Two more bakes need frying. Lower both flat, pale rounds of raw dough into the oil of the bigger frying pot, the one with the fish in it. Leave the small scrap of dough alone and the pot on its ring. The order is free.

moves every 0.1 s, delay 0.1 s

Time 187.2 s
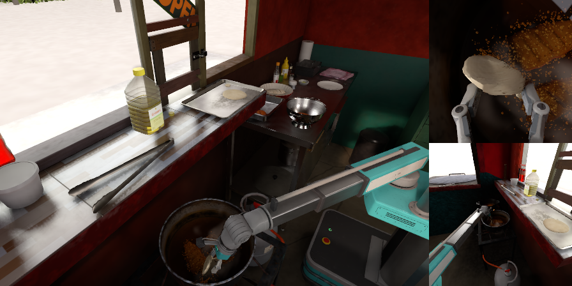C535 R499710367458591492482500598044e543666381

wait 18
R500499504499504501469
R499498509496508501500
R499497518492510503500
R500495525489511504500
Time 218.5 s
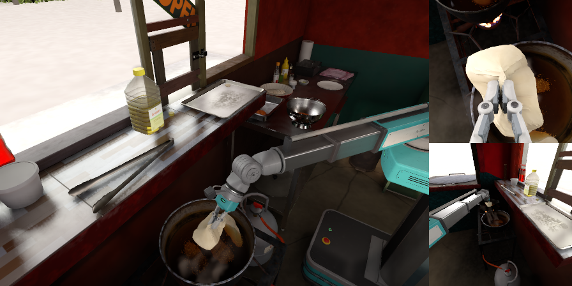C535 R500655366451578461437500578002e548617394

R501525500e500522500
R500525500e500522500
R500526500499500502509e499522500
R500526500e499522500
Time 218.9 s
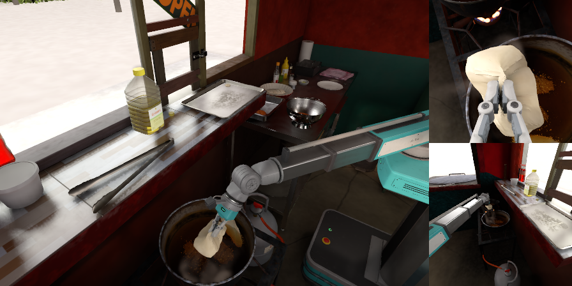C535 R500665365451578461437500578003e548627393

R500526500e499522500
R500526500498499502507e499522500
R500526500e499522500
R500526500e500522500
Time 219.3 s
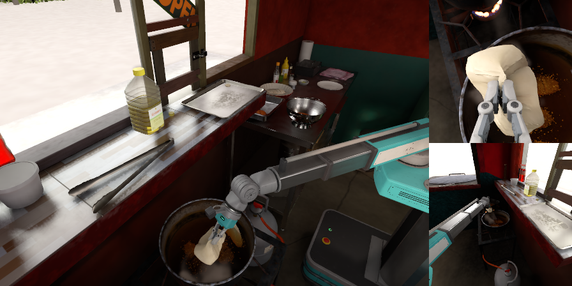C535 R500675365451578460436500577002e548637394

R500526500e500522500
R500525500e500522500
R501526500e500522500
R501527500e500522499
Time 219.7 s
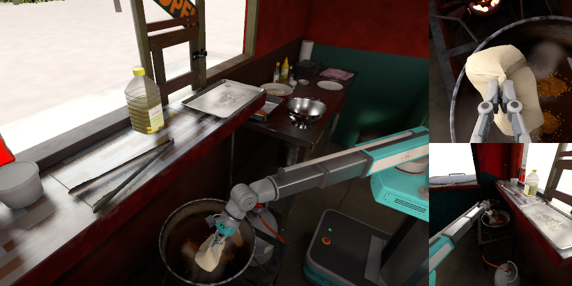C535 R500685365451577460437500577002e548647394

R500526500e499522499
R500525501e500522500
R500526501e500522500
R500526500e499522499
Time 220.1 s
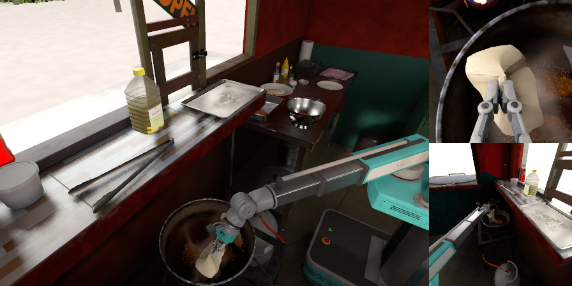C535 R500695365451577460437500577002e548657394

R500526500e499522499
R500526500e500522499
R500524500e500522500
R500521500e502522501
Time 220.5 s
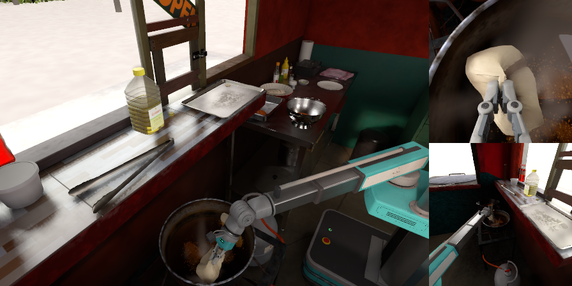C535 R500705365451577460437500577002e548667394

R501517500499500501500e502519501
R500512500e501513500
R500507500e500508500
R500504501e500504500
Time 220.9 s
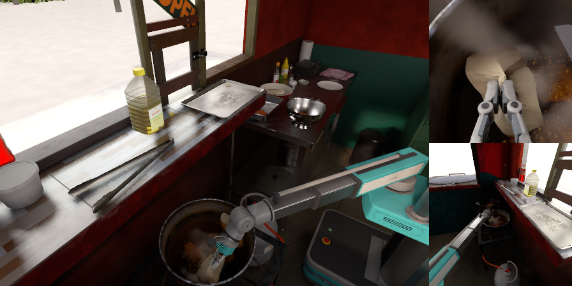C535 R500711365450576459437500577002e548673394

hold
hold
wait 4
R500502500501500499500
R500504499503500497500
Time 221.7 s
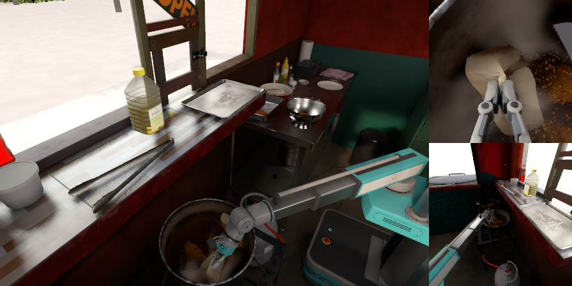C535 R500711366450577459437500577002e548674394

R499507499505500494500
R499509500506500492500
R499510499507500492500
R499510499507500492500
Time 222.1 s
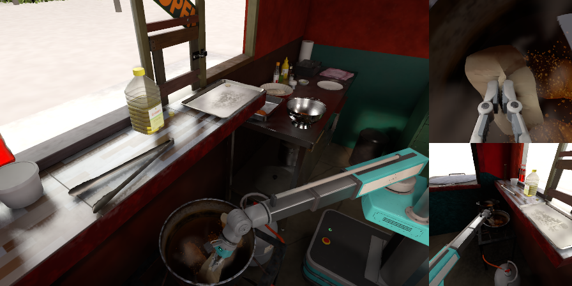C535 R500714365458584465437500578002e543674390

R499508499506500493500
R499506500505500494540
R500504499503500496540
R500502499502500498540
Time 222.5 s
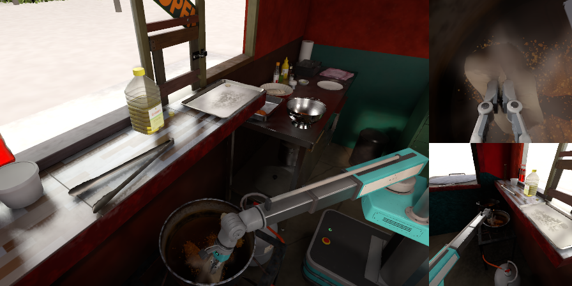C535 R499718365466590473437500578005e539674387

R500501500501500499540
R500500500501500498540
R499501499501500498540
R499501499501500499540
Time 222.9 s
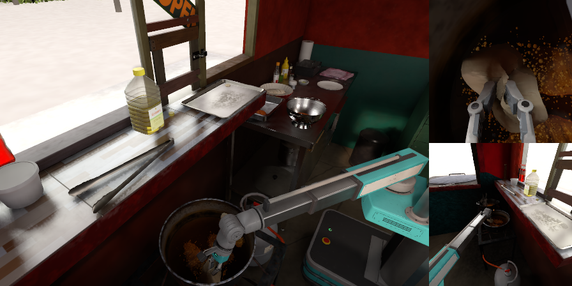C535 R499718365469591474437500578024e538674386

R500499500500500501536
R500496500497500503500
R500493500494500507500
R500490500492500510500
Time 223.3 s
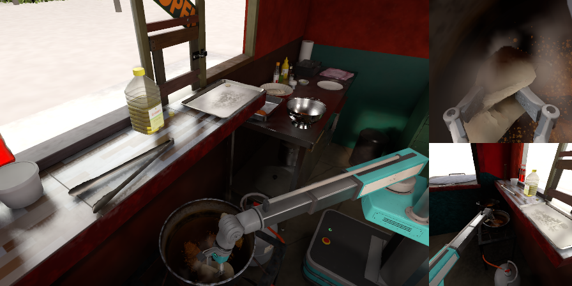C535 R499718364466590472437500578060e540674388

R500487500491500511500
R499486499491500511500
R499488499493500509500
R500490500495500507500
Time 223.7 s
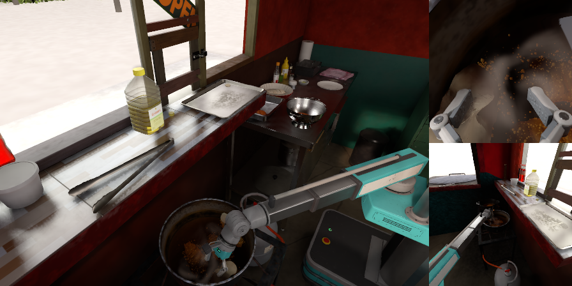C535 R498713364453579461437500578068e546674392

R500494501497500504500
hold
hold
hold
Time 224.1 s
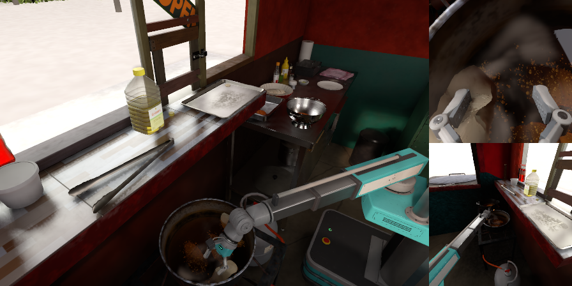C535 R498711364449575459437499578069e547674393

hold
R499504501502500496500
R499508502504500493500
R497512503507500490500
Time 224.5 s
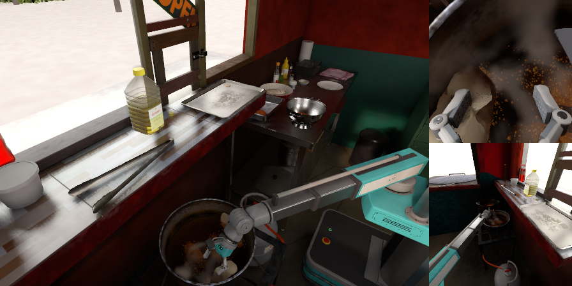C535 R498712365451578460437500578069e545674392

R496515505510500487500
R495516505512500485500
R496514506512500485500
R496512506512500485500
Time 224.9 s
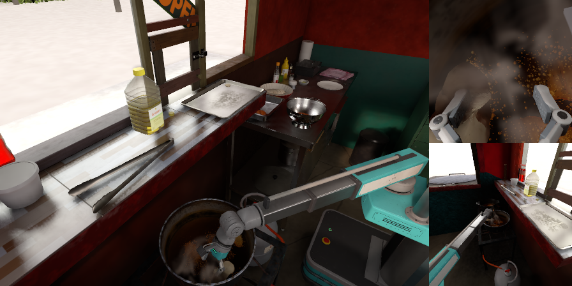C535 R496718367467591473437500578069e535674388

R496509505511500486500
R496506504510500487500
R497504504509500489500
R498503503506500492500
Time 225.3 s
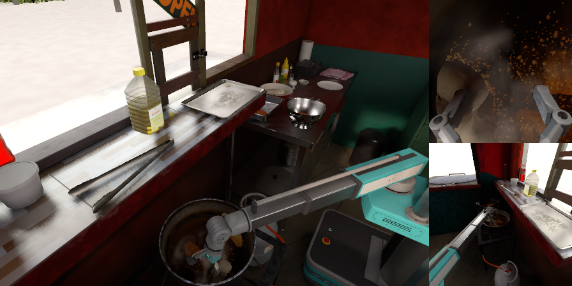C535 R495722369486598488437500578070e524674383

R499502502504500495500
hold
hold
hold
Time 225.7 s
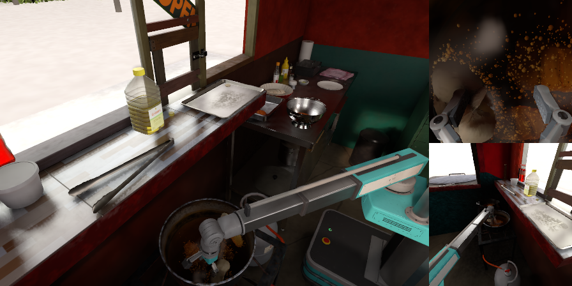C535 R494722370492599493437500578070e522674382

hold
hold
hold
hold
hold
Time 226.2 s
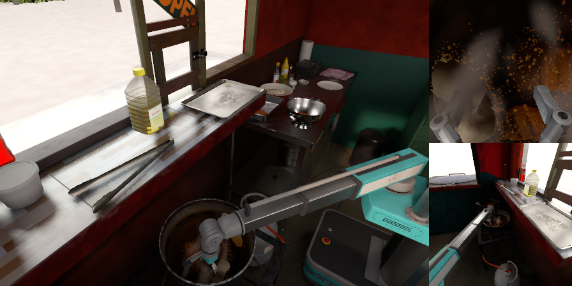C535 R494722370492599493437500578070e522674382

hold
hold
hold
hold
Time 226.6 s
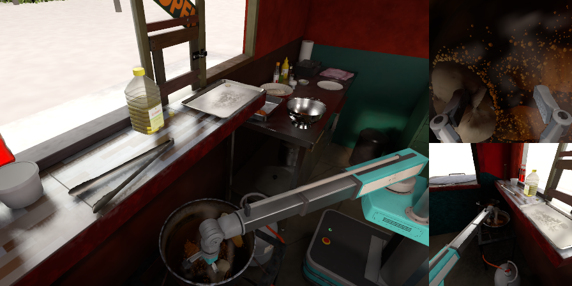C535 R494722370492599493437500578070e522674382

hold
hold
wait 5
R500498500496499504500
R500496501492499509500
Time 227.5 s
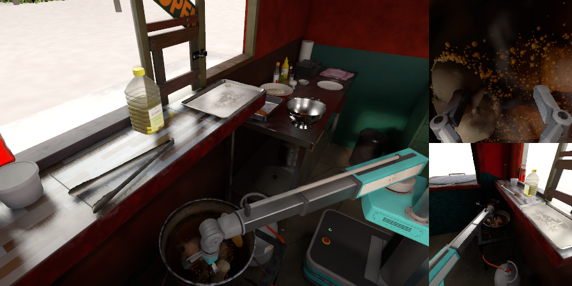C535 R494722369490599491437501578070e523674383

R500494502490500512500
R500492501489500514500
R501490500488500514500
R501487500488500514500
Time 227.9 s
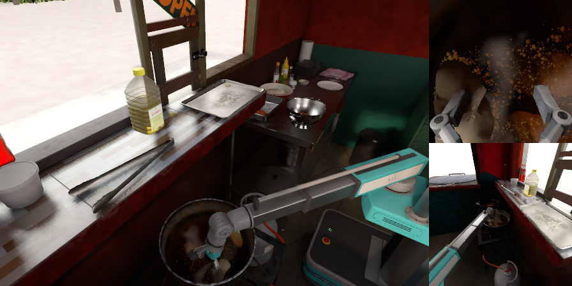C535 R494719370471593476437501577070e532674390

R500486501488500515500
R501484501488500514500
R501483500489500513500
R501482500490500512500
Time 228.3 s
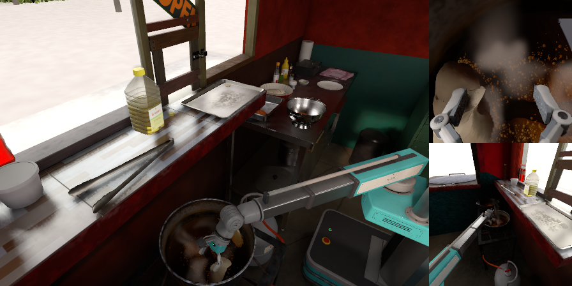C535 R494713370453579461437500577070e541674397

R501484501491500510500
R500487501493500508500
R500492500496500506500
R500495500498500503500
